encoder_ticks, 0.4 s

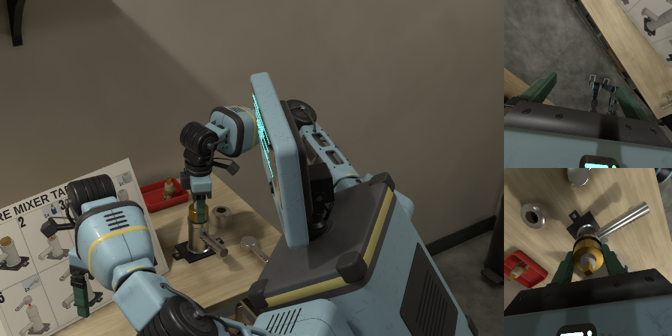R joints 149 44 -95 106 -70 96 32, 490 -201 122, 0 0 -100, -52 86 0, 49. L joints 2 136 60 92 128 -101 41, 484 286 258, 0 0 -100, 0 -100 0, 110. Torso joints 266. Base. Camera -88 1168 1157, 26 -81 -52, -94 -33 4
3749,2543,970,3256,1251,3145,2412,49,2065,3596,2730,3092,3504,894,2516,110,266,0,0,2048

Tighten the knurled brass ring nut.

3793,2537,910,3250,1277,3113,3004,39,2065,3597,2730,3091,3504,894,2516,110,266,0,0,2048
